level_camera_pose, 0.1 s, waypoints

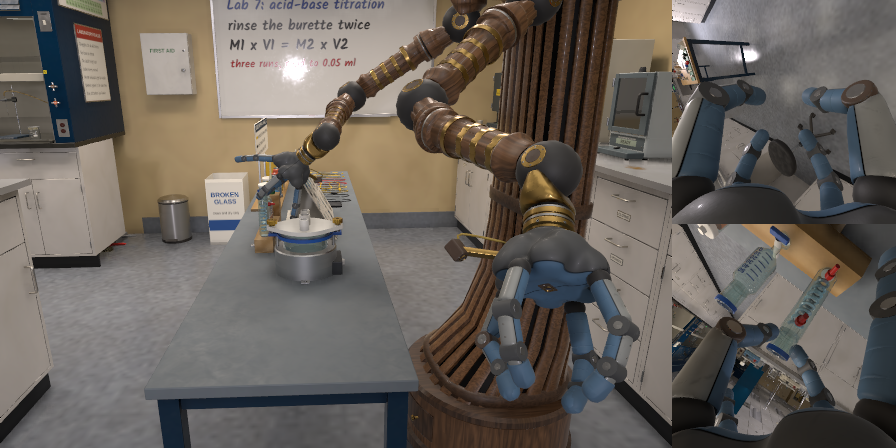R -235 333 1488, -72 66 21, -28 0 -96, 26, tips 0 -23 178, 134 0 168, 1 23 178, -136 1 166. L 221 304 431, -22 67 -71, -62 46 64, 70, tips 0 45 179, 45 0 179, 0 -45 179, -45 0 179. Base. Camera 522, 0 28 96, 100 1 0
R441583622428566521472500404026t500500500i500500500m500500500r500500500 L555576358478567429438546564070t500500500i500500500m500500500r500500500 B500500500

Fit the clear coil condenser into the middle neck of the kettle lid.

R441581622428566521472500404012t500511495i497500502m500483491r506499505 Li501500500 B500500501
